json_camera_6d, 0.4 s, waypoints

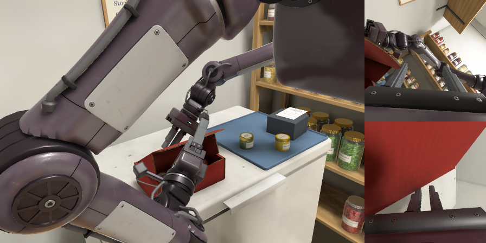R -47 84 898, -55 83 3, -70 -44 -57, 16. L 37 29 652, 32 -73 60, 28 -53 -80, 73. Base. Camera 1363, -6 -92 -40
{"right": {"position": [-0.047, 0.084, 0.898], "rotation": [0.460, 0.335, -0.822, -0.698, -0.437, -0.568], "gripper": 0.016}, "left": {"position": [0.037, 0.029, 0.652], "rotation": [-0.906, -0.422, -0.038, 0.282, -0.534, -0.797], "gripper": 0.073}, "base": [0.000, 0.000, 0.000]}

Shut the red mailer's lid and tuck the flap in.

{"right": {"position": [-0.046, 0.087, 0.895], "rotation": [0.464, 0.325, -0.824, -0.699, -0.437, -0.566], "gripper": 0.016}, "left": {"position": [0.040, 0.069, 0.670], "rotation": [-0.874, -0.471, -0.117, 0.343, -0.427, -0.837], "gripper": 0.076}, "base": [0.000, 0.000, 0.000]}
